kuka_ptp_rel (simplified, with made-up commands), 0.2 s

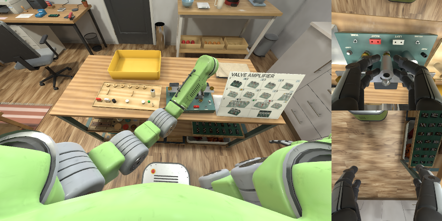R joints 71 -13 73 56 112 157 39, 217 -594 868, 0 0 -100, 100 3 0, 126, tips 18 -74 147, 18 74 147, -18 74 147, -18 -74 147. L joints -39 41 21 57 115 145 71, 557 -154 920, 16 2 -99, -4 100 1, 28, tips 19 22 147, 18 -22 147, -18 -23 147, -18 22 147. Torso joints 647. Base. Camera 101 0 1478, 52 2 -86, 4 -100 0

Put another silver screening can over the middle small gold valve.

L: PTP_REL {A1 -0.02, A2 -0.37, A3 -2.17, A4 1.05, A5 2.46, A6 -3.10, A7 2.60}
L: GRIP(27.8)
